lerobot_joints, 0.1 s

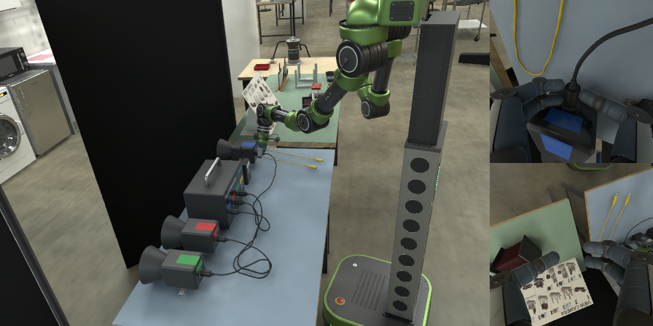R joints 47 5 134 -6 -111 -139, 363 -470 289, 24 26 -93, -9 96 25, 32, tips 0 -25 129, 12 24 130, -12 24 130. L joints -29 34 51 -23 -96 -41, 628 -49 62, 26 -22 -94, -25 93 -29, 19, tips 0 19 127, 12 -17 130, -12 -18 129. Torso joints 757. Base. Camera -215 1438 983, 47 -74 -49, -87 -49 -10
{"right_j1.pos": 47.4, "right_j2.pos": 5.4, "right_j3.pos": 134.3, "right_j4.pos": -6.4, "right_j5.pos": -111.1, "right_j6.pos": -139.3, "right_grip.pos": 25, "right_thumb_x.pos": 0.0, "right_thumb_y.pos": -24.9, "right_thumb_z.pos": 129.2, "right_index_x.pos": 11.5, "right_index_y.pos": 24.0, "right_index_z.pos": 130.4, "right_middle_x.pos": -11.5, "right_middle_y.pos": 23.8, "right_middle_z.pos": 130.3, "left_j1.pos": -29.4, "left_j2.pos": 34.1, "left_j3.pos": 51.2, "left_j4.pos": -23.0, "left_j5.pos": -95.6, "left_j6.pos": -40.5, "left_grip.pos": 15, "left_thumb_x.pos": 0.0, "left_thumb_y.pos": 18.6, "left_thumb_z.pos": 127.4, "left_index_x.pos": 11.5, "left_index_y.pos": -17.5, "left_index_z.pos": 129.7, "left_middle_x.pos": -11.5, "left_middle_y.pos": -17.7, "left_middle_z.pos": 129.4, "t1.pos": 757.3, "forward.pos": 0.0, "left.pos": 0.0, "turn_left.pos": 0.0}

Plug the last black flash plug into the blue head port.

{"right_j1.pos": 47.4, "right_j2.pos": 5.4, "right_j3.pos": 134.3, "right_j4.pos": -6.4, "right_j5.pos": -111.1, "right_j6.pos": -139.3, "right_grip.pos": 25, "right_thumb_x.pos": 0.0, "right_thumb_y.pos": -24.8, "right_thumb_z.pos": 129.1, "right_index_x.pos": 11.5, "right_index_y.pos": 23.9, "right_index_z.pos": 130.1, "right_middle_x.pos": -11.5, "right_middle_y.pos": 23.8, "right_middle_z.pos": 129.6, "left_j1.pos": -31.9, "left_j2.pos": 31.6, "left_j3.pos": 60.0, "left_j4.pos": -20.6, "left_j5.pos": -107.0, "left_j6.pos": -30.5, "left_grip.pos": 15, "left_thumb_x.pos": 0.0, "left_thumb_y.pos": 18.0, "left_thumb_z.pos": 126.4, "left_index_x.pos": 11.5, "left_index_y.pos": -17.8, "left_index_z.pos": 129.4, "left_middle_x.pos": -11.5, "left_middle_y.pos": -18.2, "left_middle_z.pos": 129.1, "t1.pos": 757.4, "forward.pos": 0.1, "left.pos": 0.0, "turn_left.pos": 0.0}
